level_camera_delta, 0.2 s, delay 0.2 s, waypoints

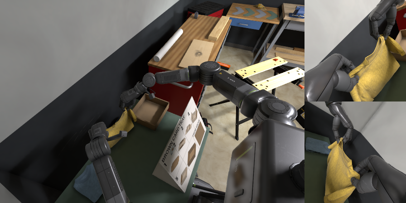R -165 668 510, -25 96 -14, -89 -29 -34, 0, tips 16 46 122, 22 58 125, 4 54 123, -13 53 122, -27 55 109. L -253 669 357, -6 96 27, 45 26 -85, 0, tips 15 -47 121, 20 -59 125, 4 -57 124, -12 -54 122, -27 -56 109. Base. Camera 1689, -2 76 65, 100 2 0

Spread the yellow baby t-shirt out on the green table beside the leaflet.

R454468504498503506500t503519491i499485494m500497498r500501500l500500500 L458467501508497503500t503482491i500514494m500504498r500500500l500499500 B501500500
